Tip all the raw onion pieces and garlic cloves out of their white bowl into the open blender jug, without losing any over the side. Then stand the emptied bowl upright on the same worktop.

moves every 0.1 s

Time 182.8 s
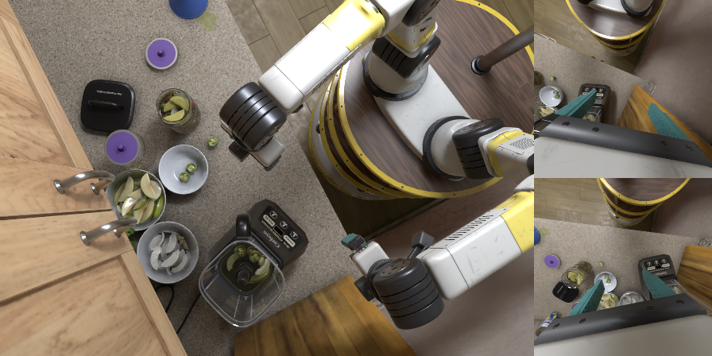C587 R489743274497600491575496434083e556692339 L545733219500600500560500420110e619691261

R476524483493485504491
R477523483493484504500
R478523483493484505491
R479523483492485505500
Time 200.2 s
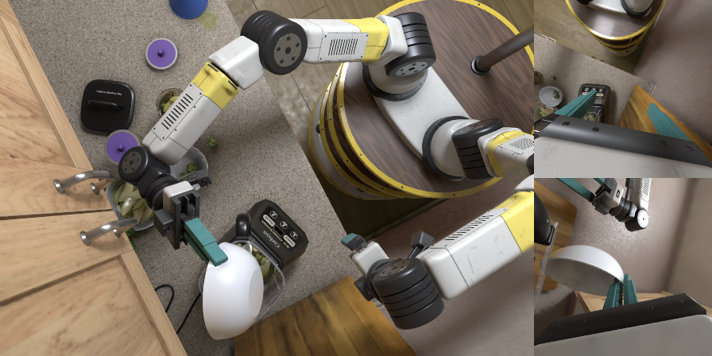C587 R480693224559444441512434574006e501732327 L545733219500600500560500420110e619691261

hold
R501495503499501500500
R500492508498502501500
R499489518497504503500
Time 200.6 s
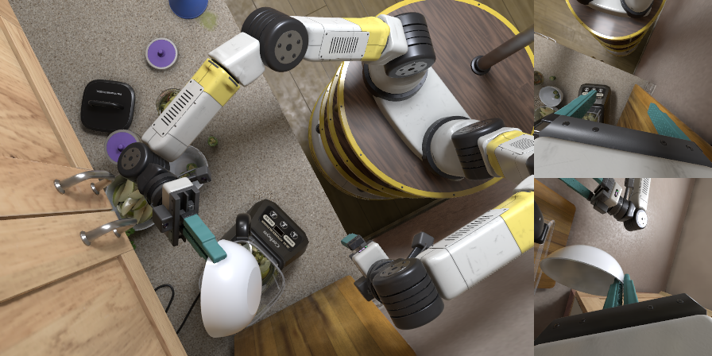C587 R479691226558444441515436575006e502731329 L545733219500600500560500420110e619691261

R497489527497505506500
R494491536496507509500
R492495541496508511500
R491502541497508513500
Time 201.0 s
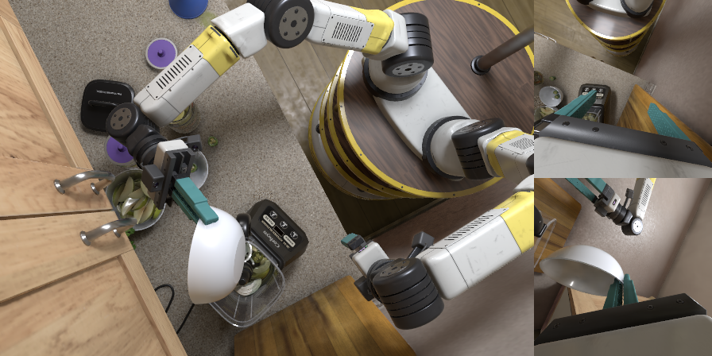C587 R475688243559450437532443575006e504726339 L545733219500600500560500420110e619691261

R491509538498507515500
R490517532500506516500
R490524525502506516500
R490530516503506516500
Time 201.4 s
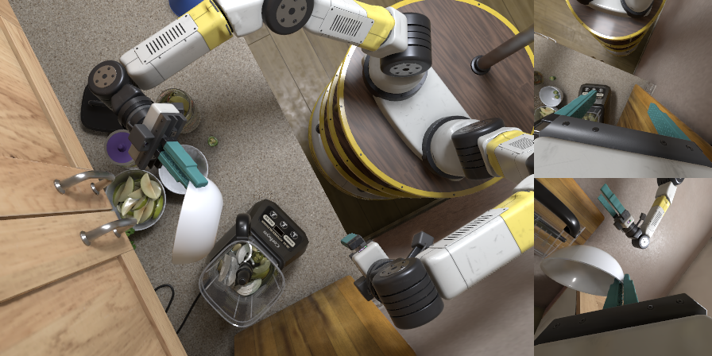C587 R470698255563466430553452570006e504726346 L545733219500600500560500420110e619691261

R490535508505506516500
R491539499506505516500
R492540493506505515500
R493542487507505514500
